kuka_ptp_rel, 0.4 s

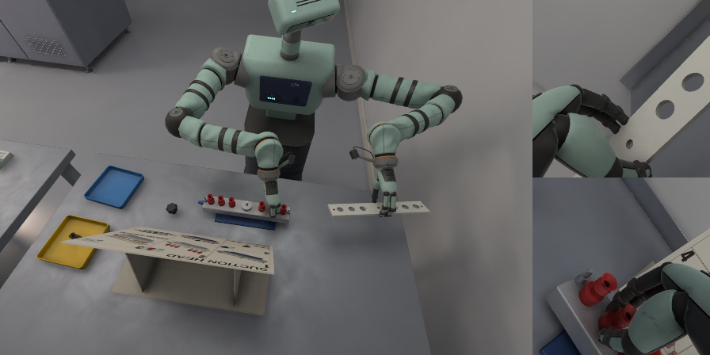R joints 91 37 -67 100 78 -94 97, 559 15 922, 3 1 -100, 97 25 3, 14, tips 12 25 104, 20 51 105, 6 51 105. L joints 72 93 -54 129 63 -81 104, 547 318 1000, 36 8 -93, -91 -19 -37, 42, tips 13 -12 104, 20 -67 105, 5 -67 105. Torso joints 180. Base. Camera 936 2 1611, -58 -3 -81, -12 99 6

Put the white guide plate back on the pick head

R: PTP_REL {A1 0.79, A2 0.46, A3 0.34, A4 0.62, A5 1.21, A6 -0.83, A7 0.44}
R: GRIP(0.0)
L: PTP_REL {A1 0.01, A2 0.21, A3 0.06, A4 0.31, A5 0.05, A6 -0.10, A7 0.19}
L: GRIP(27.0)
